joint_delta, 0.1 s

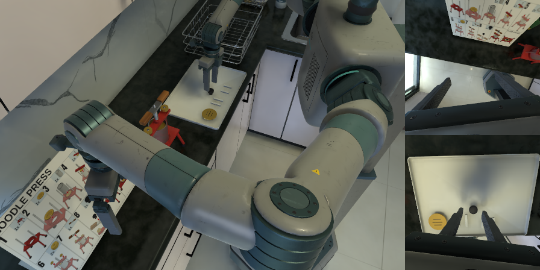R joints 70 67 -100 127 -115 73 -86, 421 -346 924, 0 0 -100, -49 -87 0, 55. L joints 124 55 -122 96 -72 86 -146, 599 411 1231, 0 0 -100, 0 -100 0, 128. Torso joints 855. Camera 397 749 1891, 3 -64 -77, -100 -6 0

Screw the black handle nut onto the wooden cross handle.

R495503496496494492479500
